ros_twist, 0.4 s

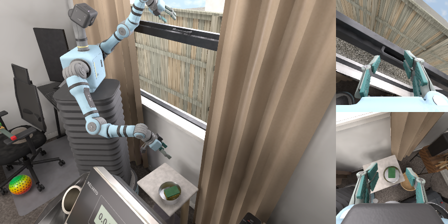R 521 -352 966, 53 25 -81, 42 -91 0, 71. L 523 166 1594, 58 59 -56, 81 -41 42, 60. Camera 547 -1195 1758, -2 85 -53, 100 2 1

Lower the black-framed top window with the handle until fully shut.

finished: true
